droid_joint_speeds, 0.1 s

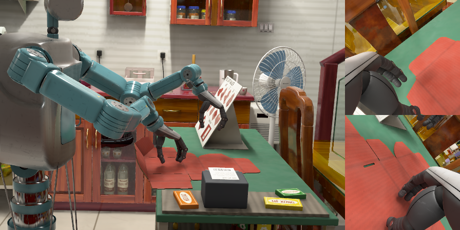R joints 72 16 -87 100 28 -73 63, 500 31 25, 5 -3 -100, 91 42 3, 45, tips 16 20 124, 21 79 125, 4 82 124. L joints 62 20 -29 78 34 -85 28, 649 189 121, -9 -18 -98, -100 0 9, 50, tips 15 -14 124, 21 -79 125, 4 -79 125. Torso joints 266. Base. Camera 565 -1669 510, -4 98 -19, 100 4 4

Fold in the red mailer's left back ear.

[-0.17, 0.22, -0.05, 0.53, -0.24, -0.12, 0.30, 0.33, 0.000, 0.000, 0.000, 0.000, 0.000, 0.000, 0.000, 0.000, 0.000, 0.34, -0.29, -0.07, -1.13, -0.03, 0.59, -0.38, 0.48, 0.000, 0.000, 0.000, 0.000, 0.000, 0.000, 0.000, 0.000, 0.000, 0.002, 0.000, 0.000, 0.00]
